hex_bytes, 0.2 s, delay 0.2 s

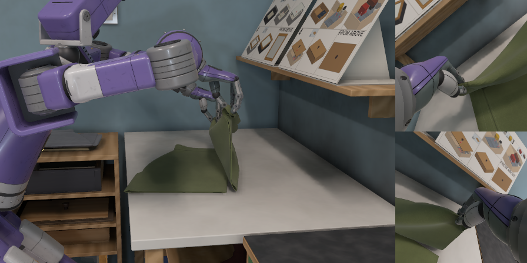R 94 233 1317, 29 96 0, 96 -29 2, 0, tips 16 36 125, 22 51 126, 5 51 127, -12 47 122. L 69 348 1715, 29 96 0, -96 29 -2, 0, tips 15 -35 125, 21 -50 126, 2 -50 127, -12 -47 122. Base. Camera 463, 0 22 98, 100 -1 0

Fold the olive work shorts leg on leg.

8427F68047E98067E8FE98008008008008008008008008008008008007C68057F97FE7F77EAFFF8008008008008008008008008008008008007FB7C27FB
